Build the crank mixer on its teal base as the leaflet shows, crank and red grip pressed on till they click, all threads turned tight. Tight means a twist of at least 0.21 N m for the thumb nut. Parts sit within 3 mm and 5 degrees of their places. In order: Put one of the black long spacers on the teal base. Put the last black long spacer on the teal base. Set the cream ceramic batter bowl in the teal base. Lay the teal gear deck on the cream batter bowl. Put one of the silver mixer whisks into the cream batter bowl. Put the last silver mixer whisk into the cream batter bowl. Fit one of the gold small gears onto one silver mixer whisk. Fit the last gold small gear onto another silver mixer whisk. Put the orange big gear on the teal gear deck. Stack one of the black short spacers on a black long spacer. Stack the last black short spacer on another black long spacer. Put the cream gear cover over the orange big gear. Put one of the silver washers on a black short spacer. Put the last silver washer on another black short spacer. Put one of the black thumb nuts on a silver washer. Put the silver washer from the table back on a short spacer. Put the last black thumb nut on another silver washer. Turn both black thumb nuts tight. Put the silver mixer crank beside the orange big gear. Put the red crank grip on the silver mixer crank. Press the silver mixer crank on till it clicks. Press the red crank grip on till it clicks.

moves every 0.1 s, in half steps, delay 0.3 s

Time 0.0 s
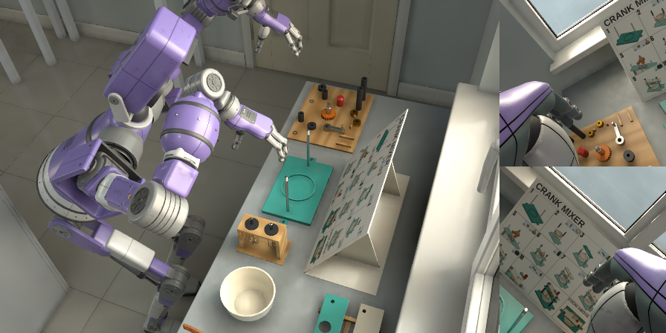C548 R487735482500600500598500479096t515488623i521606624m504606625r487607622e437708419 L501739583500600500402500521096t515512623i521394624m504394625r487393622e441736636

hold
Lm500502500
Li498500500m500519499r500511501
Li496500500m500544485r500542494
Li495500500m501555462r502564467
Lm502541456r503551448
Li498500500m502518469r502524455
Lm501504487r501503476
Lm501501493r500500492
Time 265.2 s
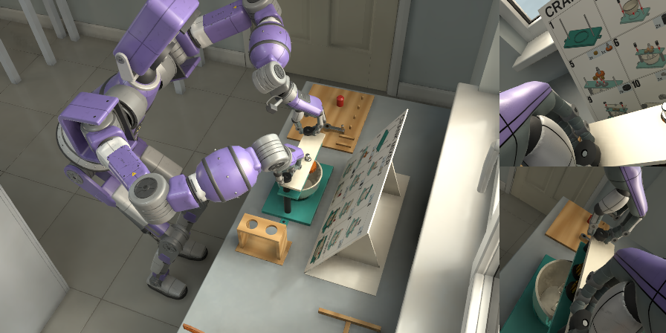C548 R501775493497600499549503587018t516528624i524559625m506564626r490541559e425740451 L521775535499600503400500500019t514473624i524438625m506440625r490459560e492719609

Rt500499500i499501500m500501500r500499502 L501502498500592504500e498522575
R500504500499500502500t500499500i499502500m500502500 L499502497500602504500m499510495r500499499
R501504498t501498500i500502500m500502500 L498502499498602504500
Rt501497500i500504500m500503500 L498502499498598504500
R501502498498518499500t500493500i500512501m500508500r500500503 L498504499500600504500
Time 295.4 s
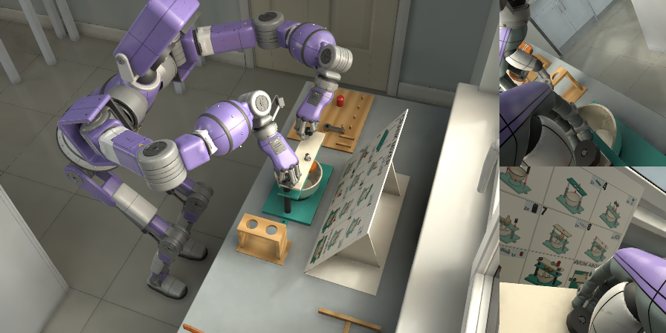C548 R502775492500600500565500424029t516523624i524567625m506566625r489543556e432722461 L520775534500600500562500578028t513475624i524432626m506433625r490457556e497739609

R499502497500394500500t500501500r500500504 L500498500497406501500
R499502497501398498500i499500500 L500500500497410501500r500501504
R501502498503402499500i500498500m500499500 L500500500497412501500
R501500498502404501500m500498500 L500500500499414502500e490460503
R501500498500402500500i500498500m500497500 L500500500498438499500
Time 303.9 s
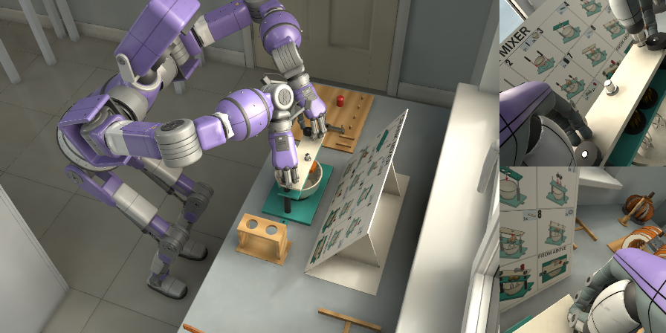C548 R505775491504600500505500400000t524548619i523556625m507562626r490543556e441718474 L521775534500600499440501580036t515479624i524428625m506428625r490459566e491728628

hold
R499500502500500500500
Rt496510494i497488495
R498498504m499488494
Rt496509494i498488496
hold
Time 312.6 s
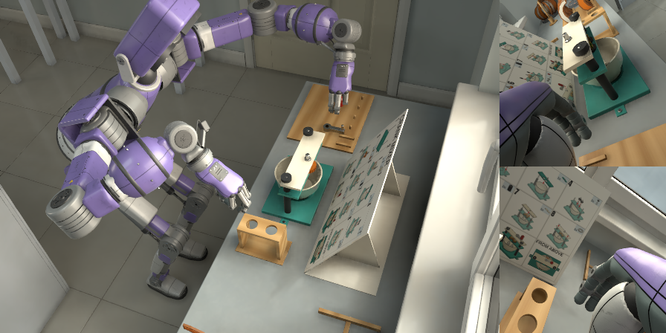C548 R466760461501600500586499449040t515519624i523574625m506574625r490540566e383732439 L544785570499600500520500598035t515478624i523428625m506428625r490460566e492743633

R420486431500486500500 L499520497
R420484431499484502500
R421484433499484502500
R433488442499488502500
R451490456500492500500
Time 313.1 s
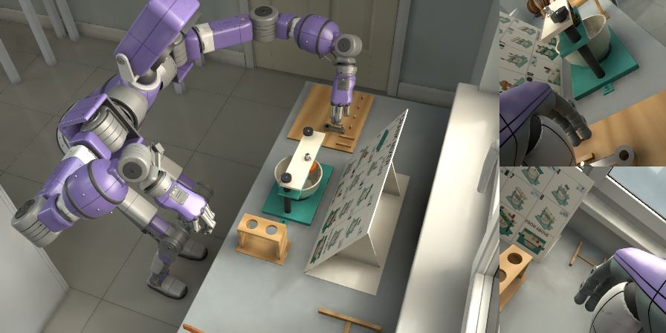C548 R445756442501600500592499461040t515519624i523574625m506574625r490540566e358742441 L546798572500600500521500598035t515478624i523428625m506428625r490460566e492749633

R472494473499494502500
R487498488
hold
hold
hold
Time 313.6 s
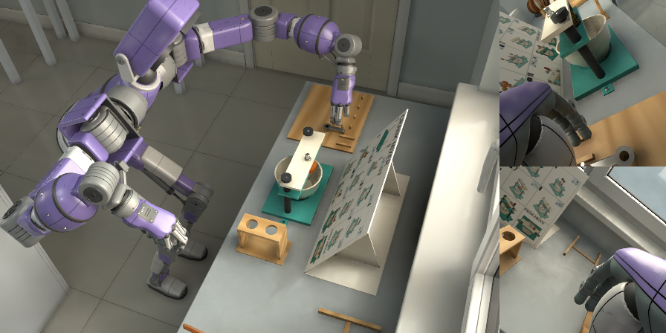C548 R432753431500600500595500470040t515519624i523574625m506574625r490540566e348747445 L546798572500600500521500598035t515478624i523428625m506428625r490460566e492749633

hold
L499500502
R501500503
L501500503
hold
L500500500
hold
Re492488503 L497504501e501492498
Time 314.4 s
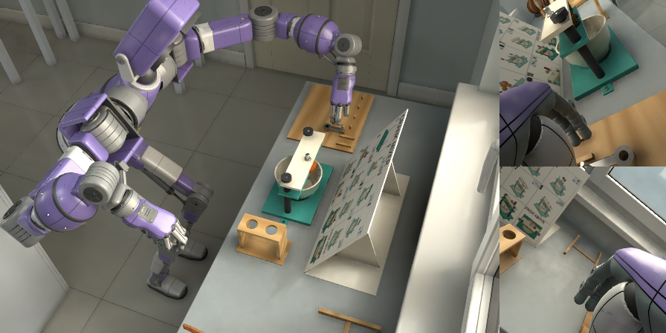C548 R432753431500600500595500469040t515519624i523574625m506574625r490540566e348747445 L546798573500600500521500598035t515478624i523428625m506428625r490460566e492749633

L488516504
L476530505
R500502500 L466548510
L467546506500502500500
L479542504
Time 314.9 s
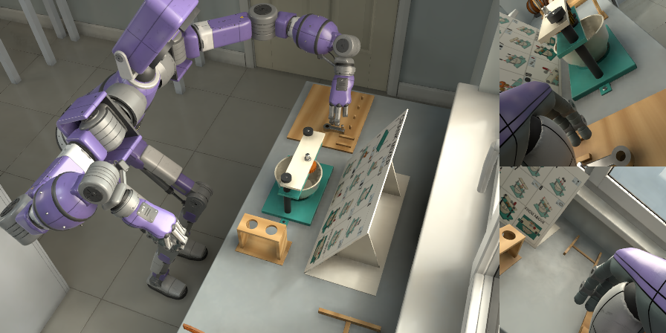C548 R432753431500600500595500469040t515519624i523574625m506574625r490540566e347746445 L544800573500600500521500598035t515478624i523428625m506428625r490460566e491748634

L490532503t500497500i501501500m500503500
L497516501t500495500i501503500m500505500
L500506500
Lt500496500i500503500m500505500
Lt500496500i500503500m500505500
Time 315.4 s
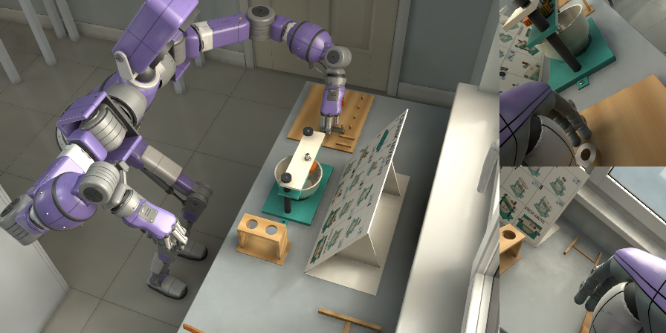C548 R432753431500600500595500469040t515519624i523574625m506574625r490540566e347746445 L538811574500600500522500598033t515477624i524429625m506429625r490460566e488753639

Li500503500m500505500
Lt500496500i500503500m500505500
Lt500501500i500503501m500499500
Li500503501m500499500
Li500504500
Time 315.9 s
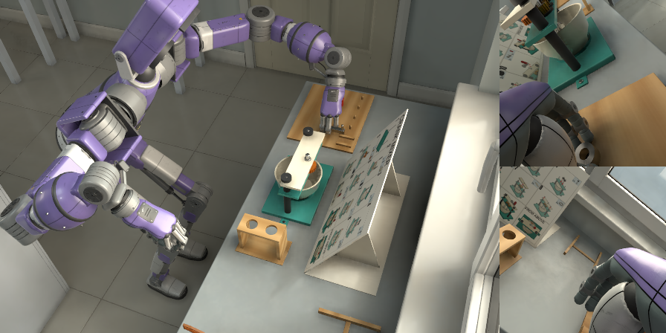C548 R432753431500600500595500469040t515519624i523574625m506574625r490540566e347746445 L538811574500600500522500598022t515472624i524434625m507436626r490460566e488753639

Li500506500
Li500506500
Lt500498500i499501500m500502500
Lt500490498i499502498m500504498r500500499
Lt501487497i499503498m500505498r500500497
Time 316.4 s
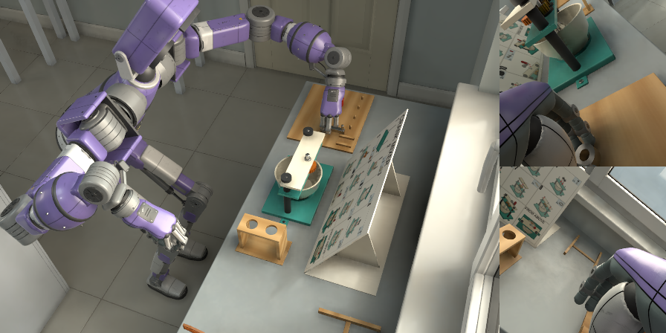C548 R432753431500600500595500469040t515519624i523574625m506574625r490540566e347746445 L538811574500600500522500598021t515473625i524439626m507435626r490460566e488753639

Lt501489497
Lt501489497i499506498m499505498r500500497
Lt501487497i499507498m499507498r500500497
L500494500t501487496i498508497m499507497
L500470500t501486496m500508497r500500497
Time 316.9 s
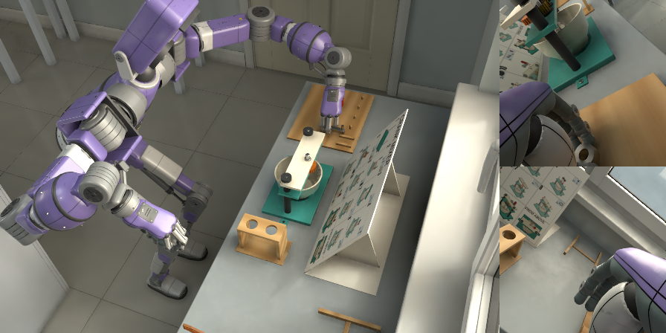C548 R432753431500600500595500469040t515519624i523574625m506574625r490540566e347746445 L538811574500600500522500598018t515471624i524439625m507437625r490460563e488753639

L500442500r500499497
L499412497i499507498e500460504
L497396492e503456499
L495384481500502500500t501484495i499508498r500499498e507454488
L490392466499504502500t502482495i499509498m499508497e509456478
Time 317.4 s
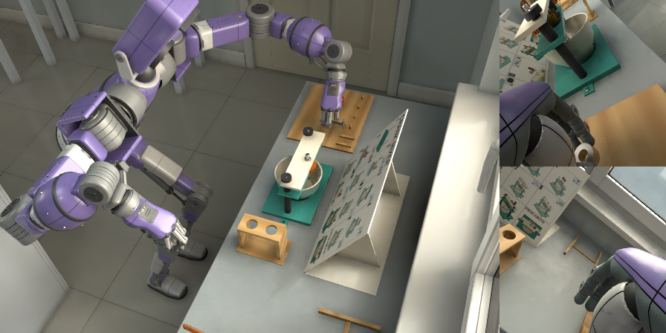C548 R432753431500600500595500469040t515519624i523574625m506574625r490540566e347746445 L538803574500600500522500598017t515471624i523440625m506437625r490459559e488751640

L483404446499504502500t502480494i498510497m499510496
L477418430500506500500t502479493r500499499
L472432411500508500500
L468450403500508500500i498511496
L469466396500508500500e517476433
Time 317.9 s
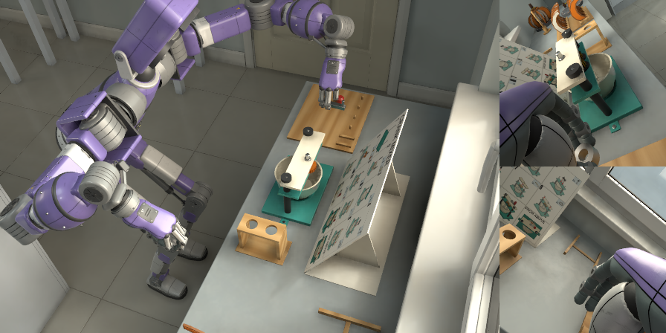C548 R432753431500600500595500469040t515519624i523574625m506574625r490540566e347746445 L536775565500600500524500597016t515470624i524440626m506437625r490458556e490740636

L468474394500510500500e511474425
L467476391500510500500
R500500500 L464478392500508500500
L466476393498508499500t501486496i499507497m500507497
L466480393498510499500e496484405
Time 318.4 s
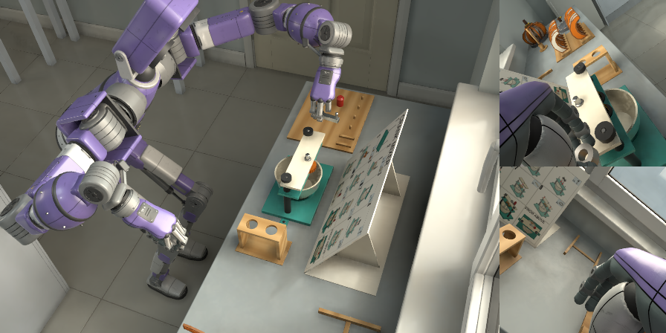C548 R432753431500600499595500469040t515519624i523574625m506574625r490540566e347746445 L527764539500600500533500595016t515470624i523440625m506437625r490457556e495733619

L468496398498510499500e492490408
Re500502500 L471514408500508500500t501484495i499509497m500508497e488500419
L482536443t500486496i499508498m500507497e495516455
L494546478t501485495e502522490
L501530498m500508497
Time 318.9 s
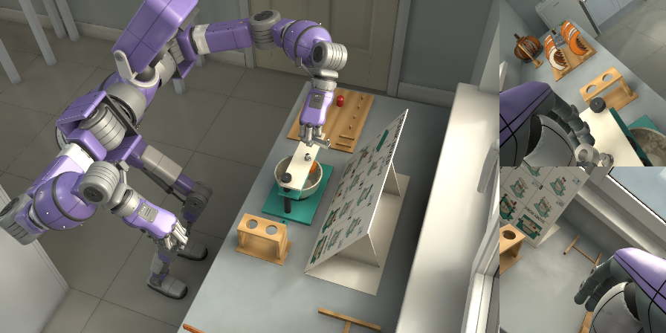C548 R432753431500600500595500469040t515519624i523574625m506574625r490540566e347745445 L519760511500600500540500592017t515470624i524439625m506437625r490457556e495729595

Lt501486496m500507497
hold
hold
L499500502498500499500
L500500506
